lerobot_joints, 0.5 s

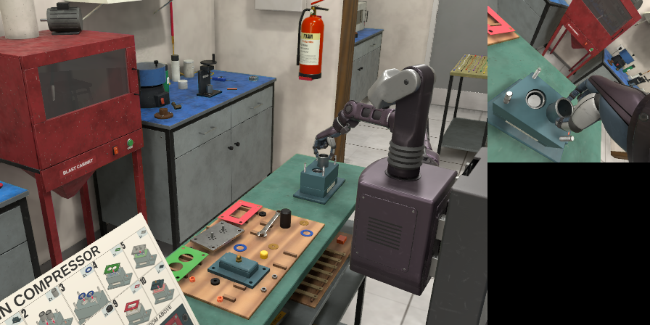R joints 107 76 -117 54 120 -53 -37, 495 -563 129, 0 0 -100, 99 11 0, 22, tips 13 15 104, 13 62 105, 5 38 53, -9 36 47, -18 35 43. Torso joints 661. Base. Camera -202 885 775, 54 -75 -39, -81 -59 0
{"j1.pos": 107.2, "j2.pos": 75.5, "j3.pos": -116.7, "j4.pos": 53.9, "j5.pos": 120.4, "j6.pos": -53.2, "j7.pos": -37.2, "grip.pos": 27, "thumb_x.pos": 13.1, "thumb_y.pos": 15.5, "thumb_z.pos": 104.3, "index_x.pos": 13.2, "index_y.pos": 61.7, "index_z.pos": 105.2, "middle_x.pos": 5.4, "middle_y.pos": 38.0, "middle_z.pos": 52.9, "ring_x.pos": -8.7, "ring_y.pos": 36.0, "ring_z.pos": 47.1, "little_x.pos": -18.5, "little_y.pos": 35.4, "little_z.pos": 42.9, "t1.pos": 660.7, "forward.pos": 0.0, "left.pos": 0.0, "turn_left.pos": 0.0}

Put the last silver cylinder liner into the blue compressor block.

{"j1.pos": 104.5, "j2.pos": 75.3, "j3.pos": -116.3, "j4.pos": 53.5, "j5.pos": 122.1, "j6.pos": -51.4, "j7.pos": -38.5, "grip.pos": 8, "thumb_x.pos": 14.1, "thumb_y.pos": 26.3, "thumb_z.pos": 102.3, "index_x.pos": 13.3, "index_y.pos": 51.7, "index_z.pos": 103.3, "middle_x.pos": 5.5, "middle_y.pos": 38.0, "middle_z.pos": 52.9, "ring_x.pos": -9.0, "ring_y.pos": 35.4, "ring_z.pos": 46.7, "little_x.pos": -18.1, "little_y.pos": 35.5, "little_z.pos": 42.9, "t1.pos": 660.8, "forward.pos": 0.0, "left.pos": 0.0, "turn_left.pos": 0.0}
